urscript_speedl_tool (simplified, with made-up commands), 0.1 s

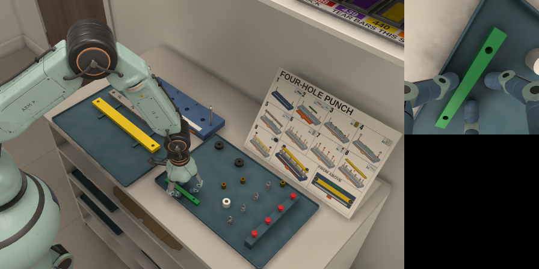R -60 1104 813, 4 100 4, 68 -6 74, 34, tips 0 -25 147, 22 13 147, -22 13 147. Base. Camera 1125, 0 73 69, 100 0 0

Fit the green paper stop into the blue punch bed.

speedl(in_tool([0.000, 0.000, 0.000, 0.00, 0.00, 0.00]), a=5)
rq_move(213)
set_thumb([0.000, 0.000, 0.000])
set_index([0.000, 0.000, 0.000])
set_middle([0.000, 0.000, 0.000])
set_base([0.000, 0.000, 0.00])
